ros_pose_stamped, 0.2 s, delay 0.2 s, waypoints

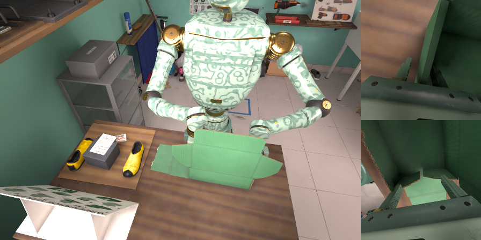R 458 -65 97, 0 0 -100, 100 0 0, 95. L 454 189 24, 25 1 -97, 0 -100 -1, 46. Base. Camera 1018 1 838, -70 -16 -70, -21 98 -1
right_pose: {position: {x: 0.4577, y: -0.0647, z: 0.0968}, orientation: {x: -0.707, y: -0.707, z: -0.001, w: 0.002}}
right_gripper: {position: 0.0955}
left_pose: {position: {x: 0.4542, y: 0.1888, z: 0.0236}, orientation: {x: -0.992, y: 0.002, z: -0.125, w: 0.005}}
left_gripper: {position: 0.0455}
base: {forward: 0.0000, left: 0.0000, turn_left: 0.000}

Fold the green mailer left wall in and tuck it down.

right_pose: {position: {x: 0.4578, y: -0.0648, z: 0.0900}, orientation: {x: -0.707, y: -0.707, z: 0.003, w: 0.004}}
right_gripper: {position: 0.0957}
left_pose: {position: {x: 0.4564, y: 0.2013, z: 0.0096}, orientation: {x: -0.985, y: 0.010, z: -0.133, w: 0.107}}
base: {forward: 0.0002, left: 0.0001, turn_left: 0.000}
